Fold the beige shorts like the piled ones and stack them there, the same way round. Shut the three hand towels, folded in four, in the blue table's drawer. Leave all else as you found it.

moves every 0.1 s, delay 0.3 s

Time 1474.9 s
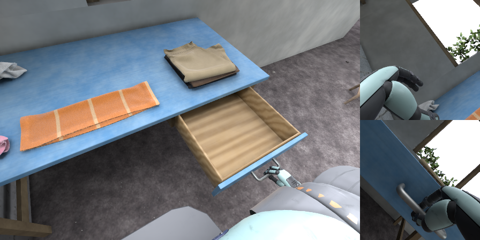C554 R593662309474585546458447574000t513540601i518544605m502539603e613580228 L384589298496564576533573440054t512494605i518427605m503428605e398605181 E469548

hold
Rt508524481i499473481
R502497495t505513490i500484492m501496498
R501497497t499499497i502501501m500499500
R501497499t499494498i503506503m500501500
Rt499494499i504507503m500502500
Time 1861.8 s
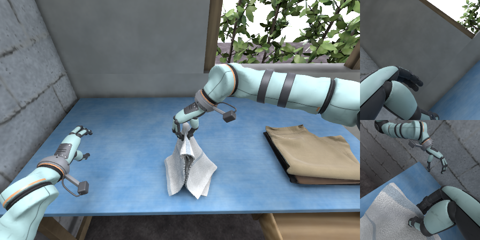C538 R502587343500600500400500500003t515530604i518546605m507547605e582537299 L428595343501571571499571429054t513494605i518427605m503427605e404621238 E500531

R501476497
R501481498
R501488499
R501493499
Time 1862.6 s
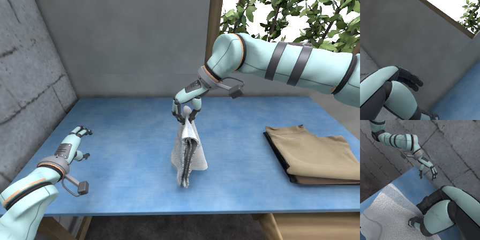C538 R503572343500600500400500500003t515530604i518546605m507547605e582530298 L428595343501571571499571429054t513494605i518427605m503427605e404621238 E500531

hold
hold
hold
hold
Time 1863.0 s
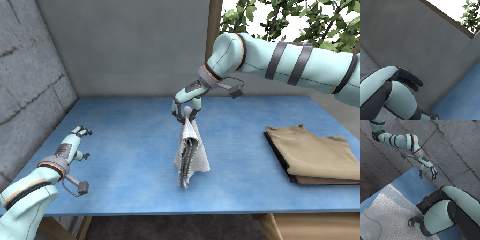C538 R503572343500600500400500500003t515530604i518546605m507547605e582530298 L428595343501571571499571429054t513494605i518427605m503427605e404621238 E500531

hold
hold
R507498497
R516497495
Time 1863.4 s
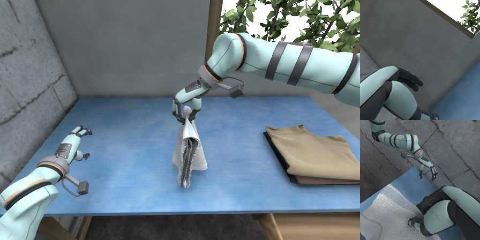C538 R503572343500600500400500500003t515530604i518546605m507547605e582530298 L428595343501571571499571429054t513494605i518427605m503427605e404621238 E500531

R525496492
R531496490
R534496489
R534496488
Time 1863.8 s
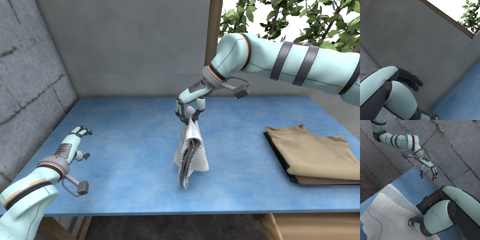C538 R508572341500600500400500500003t515530604i518546605m507547605e588530295 L428595343501571571499571429054t513494605i518427605m503427605e404620238 E500531

R533496487
R533497487
R534497487
R534497486
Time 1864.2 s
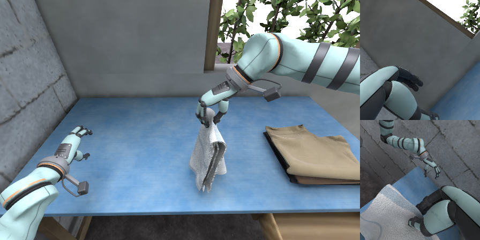C538 R522571337499600501400499500003t515530604i518546605m507547605e599530288 L427595343501571571499571429054t513494605i518427605m503427605e403621238 E500531

R534497485
R533497484
R533497484
R534498484
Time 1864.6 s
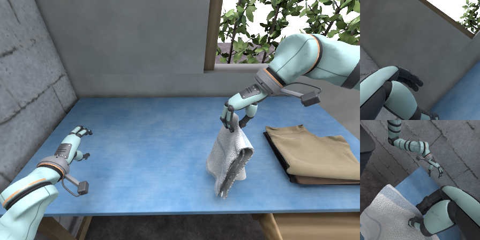C538 R537570331500600500400500500003t515530604i518546605m507547605e610529278 L427595343501571571499571429054t513494605i518427605m503427605e403621238 E500531

R534498484
R534498482499500498500
R534498480
R534498479500500498500
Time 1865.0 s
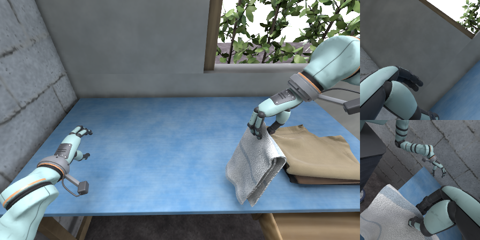C538 R552570324499600500400499500003t515530604i518546605m507547605e618529266 L427595343501571571499571429054t513494605i518427605m503427605e403620238 E500531

R534498477
R534498476499499498500
R535498476499499498500
R535499476500500498500
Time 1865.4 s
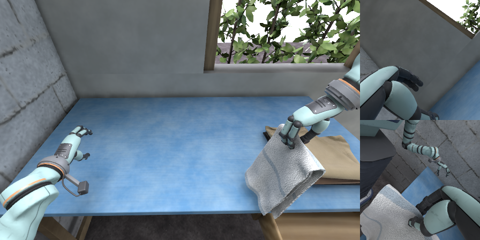C538 R567570315502600501400502501003t515530604i518546605m507547605e624528252 L427595343501571571499571429054t513494605i518427605m503427605e403620238 E500531

R534499476500500498500
R533498476499500498500
R532498478499500498500
R532498480499500497500
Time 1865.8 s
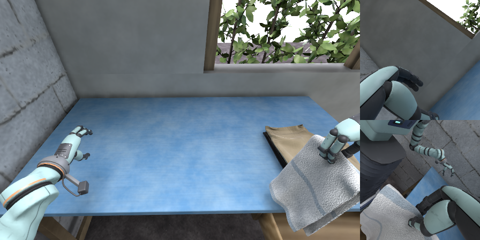C538 R582570305504600501400504500003t515530604i518545605m507546605e627526237 L427595343501571571499571429054t513494605i518427605m503427605e403621238 E500531

R532499482
R531499483500500498500
R531501484500499497500e499501485
R531502484499499497500e499501487
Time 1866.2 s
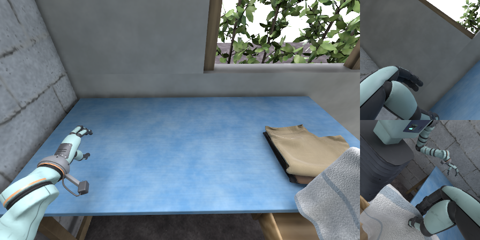C538 R597570295506600500400506500003t515530604i518545605m507546605e626525225 L427595343501571571499571429054t513494605i518427605m503427605e403621238 E500531

R531503485499500497500e499500489
R530504485500500497500
R530506485500500497500
R529506486500500497500
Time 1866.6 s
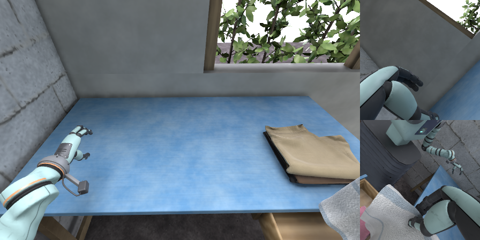C538 R611571288509600500400509500003t515530604i518545605m507546605e626525219 L427595343501571571499571429054t513494605i518427605m503427605e403620238 E500531

R527507488500500497500
R526507489499500497500
R524507490499500497500
R522507491500500497500
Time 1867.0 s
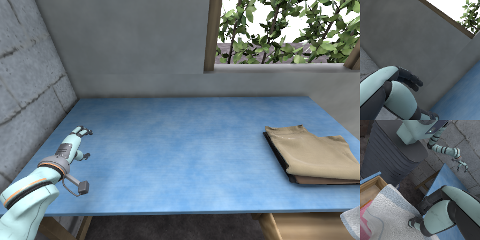C538 R624575282512599501401512500003t514530604i518545605m507546605e625524215 L427595344501571571499571429054t513494605i518427605m503427605e403621239 E500531

R519506492500500497500
R517506494500500497500
R516506495500500497500
R515506495500500497500
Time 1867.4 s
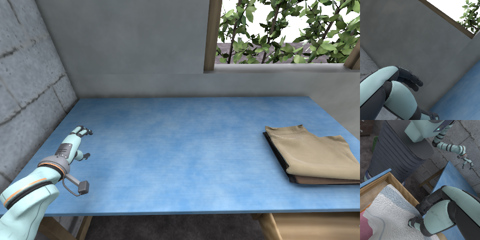C538 R634578279515599500401515500003t514530604i518545605m507546605e624524215 L427595344501571571499571429054t513494605i518427605m503427605e403621238 E500531

R514506495
R513506496501500498500m497486493
R513507496
R512507496500500497500
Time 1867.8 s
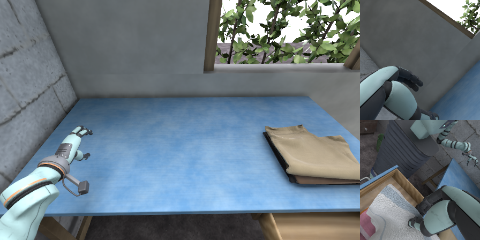C538 R642582276518598500402518500003t514530604i518545605m507546604e625524216 L427595344501571571499571429054t513494605i518427605m503427605e403621238 E500531

R511507497t505540475m499485492
R509507497500500498500
R508507497500500498500
R506507498500500498500
